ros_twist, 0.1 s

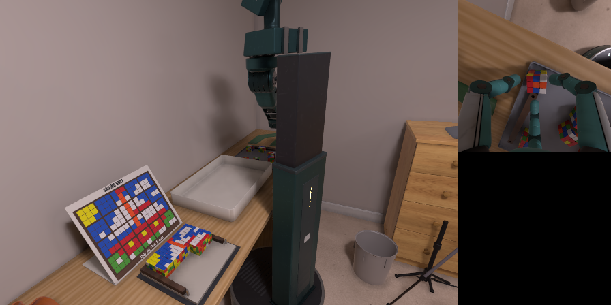R 289 -574 855, 3 -15 -99, -21 96 -16, 56, tips 0 -36 152, 32 18 153, -31 18 152. Base. Camera -584 768 1443, 71 -60 -38, -66 -75 -7

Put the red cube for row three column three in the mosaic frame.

twist: {linear: {x: 0.006, y: 0.001, z: -0.048}, angular: {x: 0.00, y: 0.00, z: 0.00}}
gripper: {position: 0.056}
thumb: {thumb_x: 0.000, thumb_y: 0.000, thumb_z: 0.000}
index: {index_x: 0.000, index_y: 0.000, index_z: 0.000}
middle: {middle_x: 0.000, middle_y: 0.000, middle_z: 0.000}
cmd_vel: {linear: {x: 0.000, y: 0.000}, angular: {z: 0.00}}
